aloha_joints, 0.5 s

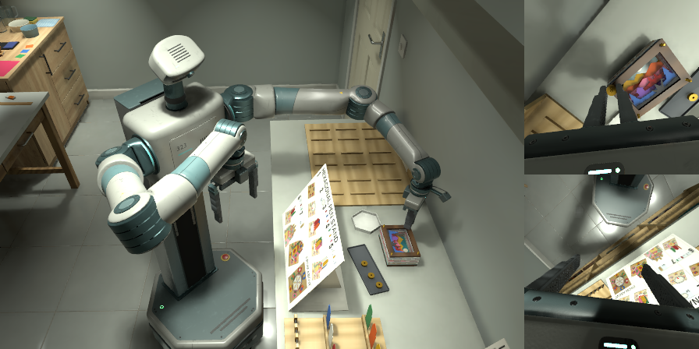R joints 113 22 -83 132 -64 88 -69, 359 -45 337, 0 0 -100, 0 100 0, 128. L joints 88 52 -102 72 92 -77 -150, 681 482 78, -1 3 -100, 17 -99 -3, 19. Torso joints 740. Base. Camera 1036 -586 1227, -54 52 -67, 71 71 -3
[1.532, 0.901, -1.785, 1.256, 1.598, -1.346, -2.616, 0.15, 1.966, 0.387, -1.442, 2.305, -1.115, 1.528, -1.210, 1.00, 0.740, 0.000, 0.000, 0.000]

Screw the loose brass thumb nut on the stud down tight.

[1.528, 0.909, -1.775, 1.255, 1.608, -1.342, -2.661, 0.00, 1.966, 0.387, -1.442, 2.305, -1.115, 1.528, -1.209, 1.00, 0.740, 0.000, 0.000, 0.000]
